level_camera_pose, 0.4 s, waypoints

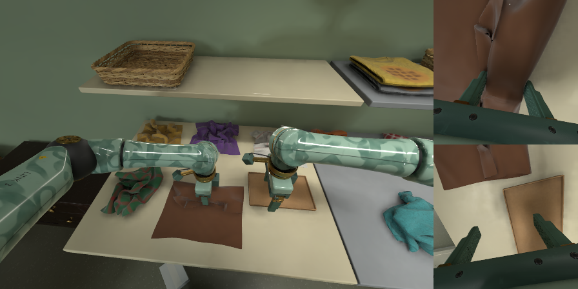R 162 477 257, 0 100 0, 9 0 100, 90. L -36 568 304, 1 100 0, 10 0 100, 60. Base. Head 6 46. Camera 1406, 0 72 70, 100 0 0
R541619314500600500509500600090 L491642326501600500510500600060 B500500500 E500500

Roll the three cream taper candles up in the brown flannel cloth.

L491642326500600501510499600054
